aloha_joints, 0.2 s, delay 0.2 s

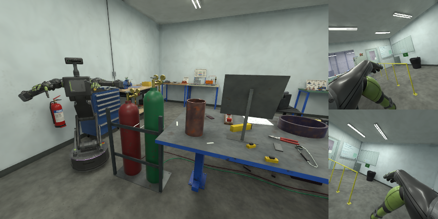R joints 54 52 -45 133 7 -79 85, 538 -203 1177, 74 18 -65, 67 -34 66, 96, tips 15 -12 123, 21 106 124, 4 106 125, -13 107 122, -28 104 102. L joints 83 62 -79 134 9 -76 105, 531 198 1179, 74 -21 -64, -67 -34 -66, 96, tips 15 12 123, 21 -106 124, 4 -106 125, -13 -107 122, -28 -104 102. Torso joints 458. Base. Camera 2081 331 1402, -88 37 -29, 39 92 1
[1.452, 1.075, -1.379, 2.347, 0.162, -1.323, 1.841, 1.00, 0.015, 0.012, 0.123, 0.021, -0.106, 0.124, 0.004, -0.106, 0.125, -0.013, -0.107, 0.122, -0.028, -0.104, 0.102, 0.942, 0.913, -0.783, 2.321, 0.119, -1.372, 1.479, 1.00, 0.015, -0.012, 0.123, 0.021, 0.106, 0.124, 0.004, 0.106, 0.125, -0.013, 0.107, 0.122, -0.028, 0.104, 0.102, 0.458, 0.000, 0.000, 0.000]

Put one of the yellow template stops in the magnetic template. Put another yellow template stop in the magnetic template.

[1.452, 1.076, -1.379, 2.348, 0.162, -1.324, 1.841, 1.00, 0.015, 0.012, 0.123, 0.021, -0.106, 0.124, 0.004, -0.106, 0.125, -0.013, -0.107, 0.122, -0.028, -0.104, 0.102, 0.941, 0.914, -0.783, 2.323, 0.118, -1.373, 1.480, 1.00, 0.015, -0.012, 0.123, 0.021, 0.106, 0.124, 0.004, 0.106, 0.125, -0.013, 0.107, 0.122, -0.028, 0.104, 0.102, 0.458, 0.081, -0.073, 0.043]
